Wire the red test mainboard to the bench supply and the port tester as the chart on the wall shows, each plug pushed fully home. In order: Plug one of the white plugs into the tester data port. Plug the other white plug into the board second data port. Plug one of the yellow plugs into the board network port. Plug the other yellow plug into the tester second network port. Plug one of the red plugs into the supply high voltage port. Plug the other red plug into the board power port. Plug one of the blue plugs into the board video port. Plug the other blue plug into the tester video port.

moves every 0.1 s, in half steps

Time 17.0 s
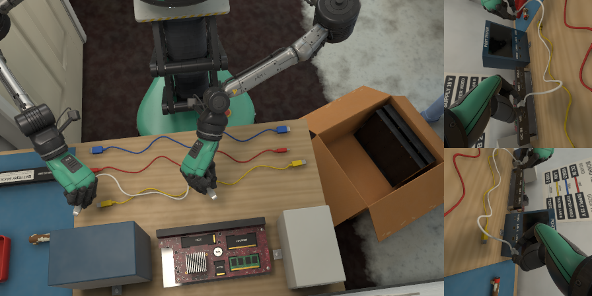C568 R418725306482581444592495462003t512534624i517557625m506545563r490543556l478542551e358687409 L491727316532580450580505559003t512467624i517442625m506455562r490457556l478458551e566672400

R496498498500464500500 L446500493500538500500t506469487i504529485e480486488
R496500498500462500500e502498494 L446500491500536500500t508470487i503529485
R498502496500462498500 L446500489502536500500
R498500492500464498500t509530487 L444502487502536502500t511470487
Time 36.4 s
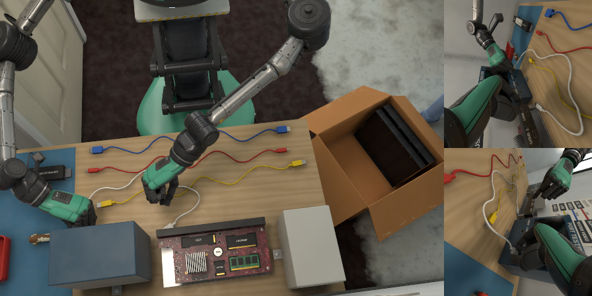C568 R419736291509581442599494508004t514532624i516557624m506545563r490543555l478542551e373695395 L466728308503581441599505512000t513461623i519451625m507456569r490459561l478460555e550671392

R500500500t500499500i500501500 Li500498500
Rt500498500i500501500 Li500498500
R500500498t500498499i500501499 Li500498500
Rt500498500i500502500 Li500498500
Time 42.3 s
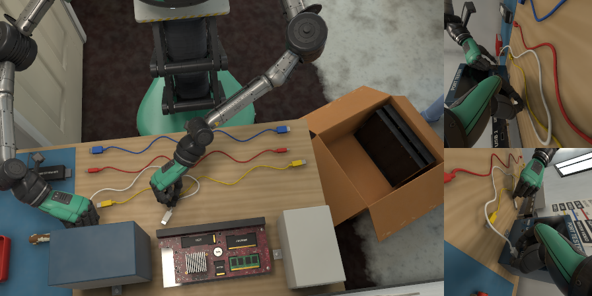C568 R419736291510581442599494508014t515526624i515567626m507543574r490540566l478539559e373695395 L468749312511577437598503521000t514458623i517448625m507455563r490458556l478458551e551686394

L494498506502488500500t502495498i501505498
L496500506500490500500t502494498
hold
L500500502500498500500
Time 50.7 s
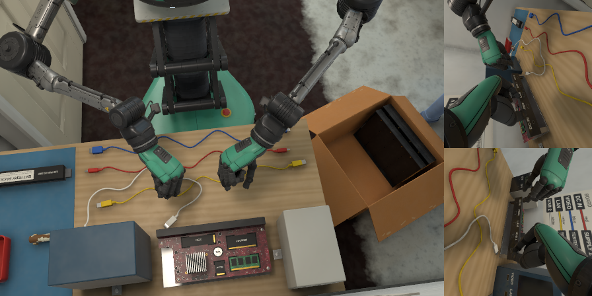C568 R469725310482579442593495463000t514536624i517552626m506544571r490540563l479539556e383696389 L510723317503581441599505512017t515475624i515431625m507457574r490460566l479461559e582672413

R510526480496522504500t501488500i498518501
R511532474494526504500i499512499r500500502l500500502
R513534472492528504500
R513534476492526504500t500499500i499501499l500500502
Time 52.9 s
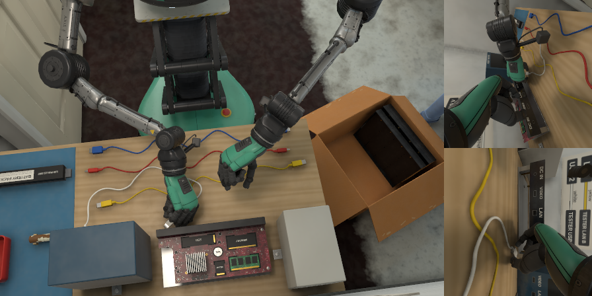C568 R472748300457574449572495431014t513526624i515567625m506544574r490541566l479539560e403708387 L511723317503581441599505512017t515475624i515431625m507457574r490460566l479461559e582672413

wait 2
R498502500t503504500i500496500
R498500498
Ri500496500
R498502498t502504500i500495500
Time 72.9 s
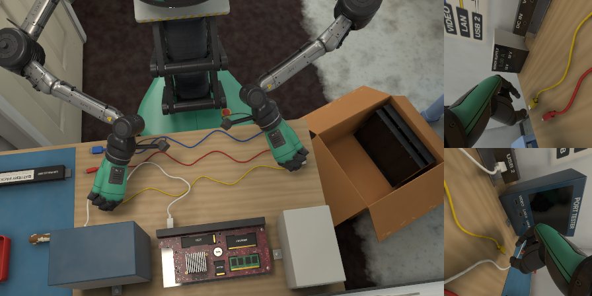C568 R428738312442581488512494401014t515527624i515568626m506544574r490540566l479539559e381692388 L550739340559581505483506598016t515474624i515432625m507457574r490460566l479461560e582679414

L500500500500500500500
hold
L500498500
hold
hold
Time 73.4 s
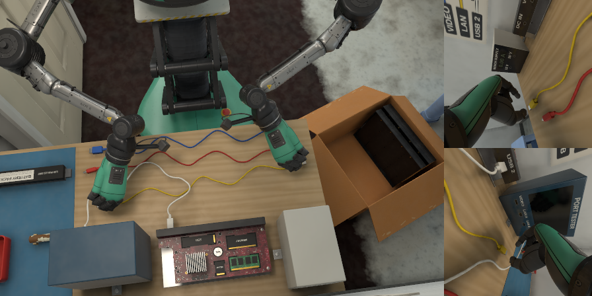C568 R428738312442581488512494401014t515527624i515568626m506544574r490540566l479539559e381692388 L550739340559581505483506598016t515474624i515432625m507457574r490460566l479461560e582679414

hold
hold
L498500500
hold
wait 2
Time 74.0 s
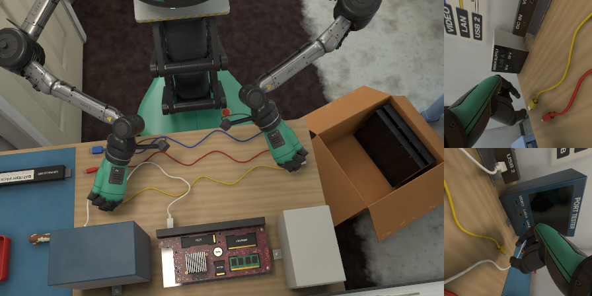C568 R428738312442581488512494401014t515527624i515568626m506544574r490540566l479539559e381692388 L550739340559581505483506598016t515474624i515432625m507457574r490460566l479461560e582679414

R502510500500494500500t500499500i500500499 L502514500500498500500
R506524500500486500500 L502530500500496500500
R508536500500484500500 L502540500500496500500
R506540500500486500500i500501500 L500538498500496500500
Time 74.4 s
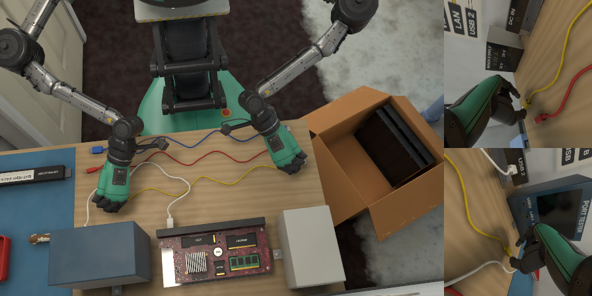C568 R429743311443581483521494402015t515526624i515568625m506544574r490540566l479539559e380693389 L550745340559581507480506598016t515474624i515432625m507457574r490460566l479461560e581682413

R502536500 L500532500
R500528500 L500522500
R502514500 L502512502
R502506500 L502506502
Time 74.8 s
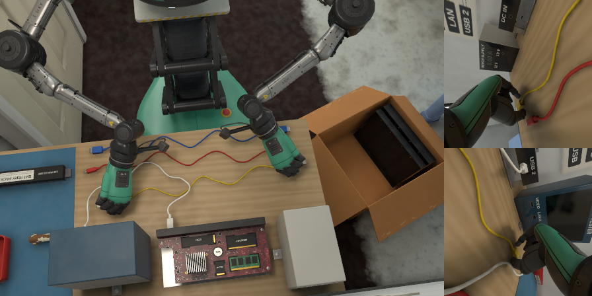C568 R429748311444581482523494403015t513526624i515568625m506544574r490540566l479539559e380695390 L550749340559581507480506598015t514474624i515432625m507457574r490460566l479461560e580684412

R500504500 Lt502501500
Rt503499501
hold
Rt504499501 Lt503502501
Rt503502500i499499500 Lt502499501i500503500
R498502498t503505500i500497500 L502502500t502497501i500505500
R498500498t502505500 L504500500t501496500i500505500
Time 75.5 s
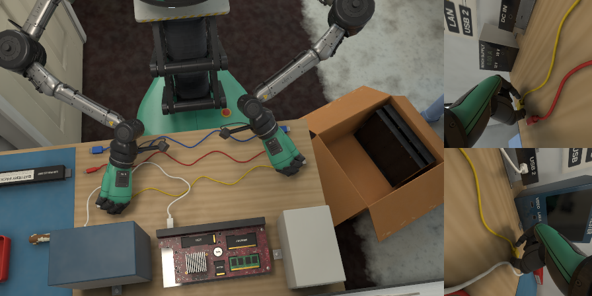C568 R429748311444581482523495403013t513527624i515567625m506544574r490540566l479539559e380695390 L550749340559581508480506598012t514473625i515435625m507457574r490460566l479461560e580684412

R498502498t502505500i500496500 L504502500t501494500i500505500
Rt502505500i500496500 Lt502494500i501505500
R500504498t502505500 L502504500t502495500i501505500
R498506498t502506500i500496500 Lt502494500i501505500
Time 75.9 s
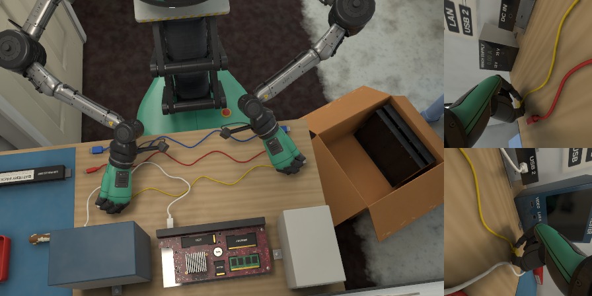C568 R429748311444581482523494403007t513531625i515563625m506544574r490540566l479539559e380695390 L550749340559581508480506598006t513469625i516440626m507457574r490460566l479461560e580684412

Rt502506500i500496500 L502506498t502493500i500505500
Rt502506499i500496500 Lt502493498i500505498
Rt503507499 Lt504482493i503516493m500500498r500500498l500499498
Rt504513496i502490497m500500499r500500499l500500499 Lt506471487i505526487m500500497r500500497l501500497
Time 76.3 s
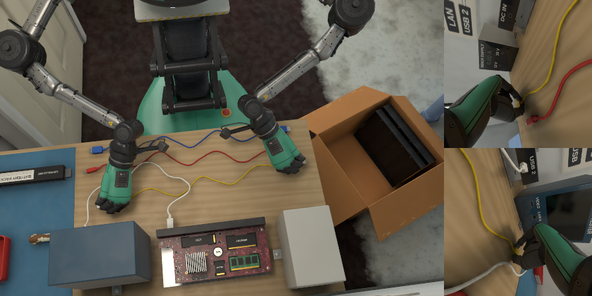C568 R429748311444581482523494403003t512534625i515560626m506544574r490540566l479539559e380695390 L550749340559581508480506598003t512467625i516442625m507456574r490460565l479461559e580684412

Rt505523491i504480491m500500497r500500497l500500497 Lt507468486i506529486
Rt506532485i506471485 L500504500t506470487m500500497r500500497l501499497
Rt505530486m500500497r500500497 Lm500500497r500500497l501500498
R502500502t505529487i505471486m500500497r500500497l501501498 L500496500m500500497l500500498
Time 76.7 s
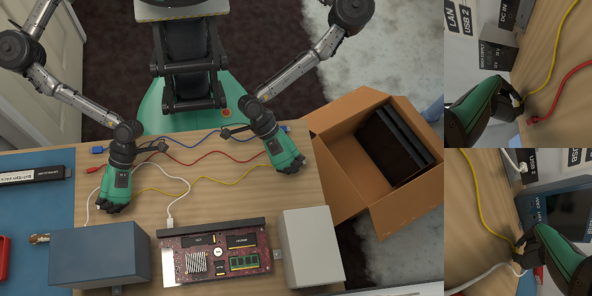C568 R429748311444581482523494403000t512537624i516560625m506544571r490540563l479539557e380695390 L550749339559581507480506598002t512466624i516443625m507456569r490460561l479460555e580684412

R500484502m500500497l501501498 L500482502m500500497r500500497l500500498e504486500
R500464500500496500500m500500497r500500497l501501498e490480500 L496464498500504500500t506471488i505527487m500500497l500500498e506478502
R500450500500488500500t505524490i504476490m500500497r500500497l500500498e482472502 L484450496500512500500t506479492i504519492m500500497r500499497l500499498
R498446500500480500500t504516494i502484494m500500497l500500498 L472448491500520500500t505486495i502513495m500500497l500499498
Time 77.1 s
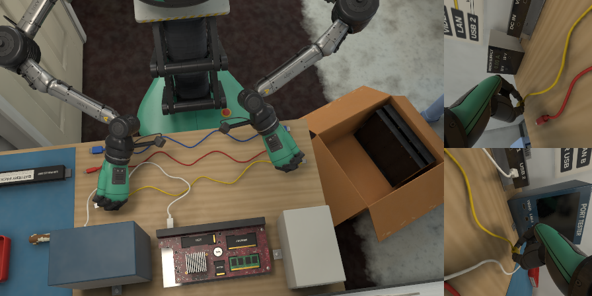C568 R429741311445581479529494404000t512536624i517560625m506544567r490540559l479540554e378692390 L548741339559581504485506599001t513465624i520442626m507456566r491460558l479460553e581681413

R498450500500472500500t504513496i502487495m500500497r500501497l500500498 L460454485500528500500t505486496m500500497
R496452498500466500500m500500497l500501498 L452456479500536500500t505487496r499499499
R496458498502464500500m500500497 L448458479500538500500m500499498l500499499
R496460500502464498500t504517494i502484494m500501498r499501499l500501499 L450462481500538500500
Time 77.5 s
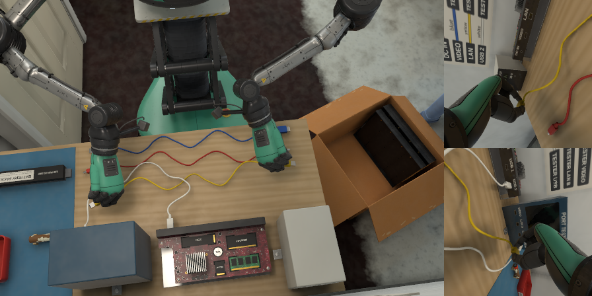C568 R429731310451580466551495414002t513535624i517559625m506544564r490541557l479541552e370687394 L538732334559580489511506599003t515467624i516442625m507456563r490459557l478459551e581677413

R496462500500462498500t504521493i502481493 L452464481500538500500i502513495r500499499e502478500
R494470498500462500500t505524491i503478491m500501499r499501499 L454468481500538500500t502484495i502514495e504476502
R496478498502462500500t505526489i504476489r500502499 L452474483500540500500r500498499
R496486498502464498500t506528487i505473487 L454484485502540502500t502482494i503516494
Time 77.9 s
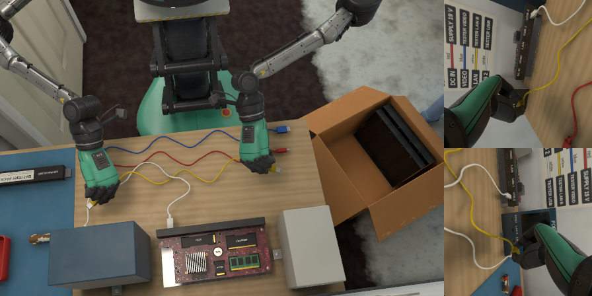C568 R428725309461580456570495429002t513536624i516559625m506545563r490542556l478542551e364683400 L529727330554580475535505594003t515466624i516442625m507455563r490458556l478458551e581673412

R496494500500464498500t506530486i506471486 L456490485500538502500t503479493i504519492
R494498500500462498500 L458496483500538500500t503477491i504522490
R494500500500462500500 L458500485500538500500t504474489i504525488
R494500498500462500500 L458500485500538502500t505472488i502528486
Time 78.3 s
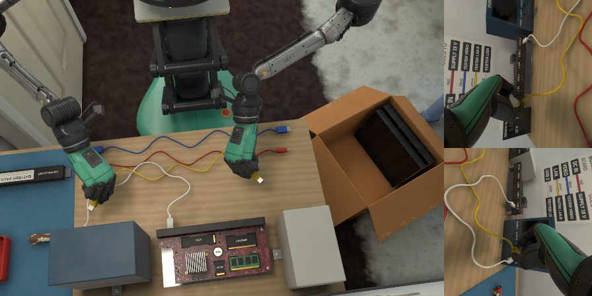C568 R428724309474581447587495450001t513536624i516559625m506545562r490543556l478542551e359680405 L519726326545580461560505580002t512465624i518442625m507455563r490457556l478458551e581673412

R496500498502462498500 L460500485500538502500t507471487i503529485
R494500498502464498500 L460500483500538500500
R494500498500464500500 L458500483500540500500e492488492
R494500498500462500500 L458500485500540502500e490484490
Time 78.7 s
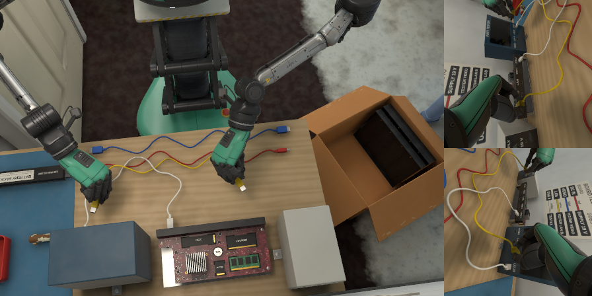C568 R427725308491581442597495478001t513536624i516559625m506545562r490543556l478542551e358679406 L509726322531580449582505557002t512465624i517442625m507455563r490457556l478458551e580672411

R496500496500462500500 L460498485500538502500
R498502492500462498500e510504486 L460500485500538500500
R498502484500466498500 L458502481500540500500
R500504480500472500500 L459504477502538500500
